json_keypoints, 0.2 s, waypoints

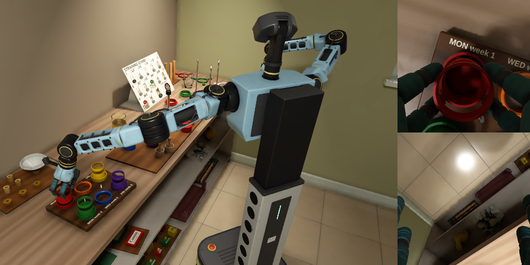R 394 -263 284, 0 0 -100, 0 100 0, 112, tips 19 -66 131, 19 66 131, -19 66 131, -19 -66 131. L 161 817 95, 16 23 -96, 82 -58 0, 37, tips 19 26 131, 19 -27 131, -19 -27 131, -19 27 131. Base. Camera -860 782 927, 76 -40 -51, -43 -90 6
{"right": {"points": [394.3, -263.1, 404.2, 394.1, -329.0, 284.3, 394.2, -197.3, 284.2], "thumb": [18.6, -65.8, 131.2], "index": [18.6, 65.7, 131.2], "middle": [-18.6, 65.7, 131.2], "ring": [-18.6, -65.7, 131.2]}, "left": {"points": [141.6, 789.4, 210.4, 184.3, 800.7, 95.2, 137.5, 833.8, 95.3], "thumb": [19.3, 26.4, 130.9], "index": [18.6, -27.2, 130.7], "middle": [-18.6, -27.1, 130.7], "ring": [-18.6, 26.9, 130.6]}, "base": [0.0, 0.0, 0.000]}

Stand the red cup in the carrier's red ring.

{"right": {"points": [394.2, -263.5, 404.0, 394.0, -329.3, 283.9, 394.1, -197.6, 284.0]}, "left": {"points": [143.3, 788.7, 196.4, 179.7, 804.3, 81.2, 145.6, 828.5, 81.3], "thumb": [18.9, 17.8, 129.2], "index": [18.6, -14.1, 127.7], "middle": [-18.6, -13.2, 126.8], "ring": [-18.6, 14.5, 127.5]}, "base": [0.0, -0.1, 0.000]}
